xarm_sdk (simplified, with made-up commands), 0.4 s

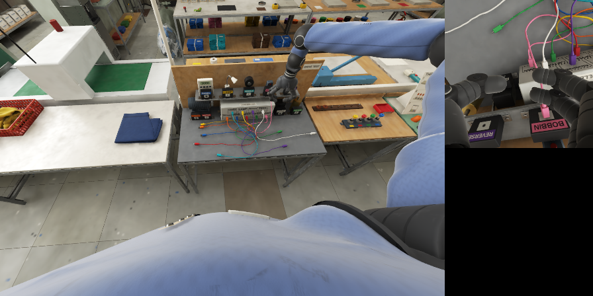R 848 -421 231, 5 -3 -100, 31 95 -2, 32, tips 0 -28 159, 15 27 160, -15 27 160. Base. Camera 126 -14 880, 52 -3 -85, -6 -100 -1
arm.set_servo_cartesian([847.6, -420.7, 230.7, -179.0, 3.5, 162.0])
arm.set_gripper_position(181)
arm.move_thumb(0.0, -28.1, 159.0)
arm.move_index(15.2, 26.9, 160.4)
arm.move_middle(-15.2, 26.7, 160.1)
base.move(0.0, 0.0, 0.0)

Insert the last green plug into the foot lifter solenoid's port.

arm.set_servo_cartesian([791.3, -449.0, 195.3, -178.8, 4.2, 145.8])
arm.set_gripper_position(182)
arm.move_thumb(0.0, -28.2, 159.0)
arm.move_index(15.2, 27.0, 160.3)
arm.move_middle(-15.2, 26.8, 160.1)
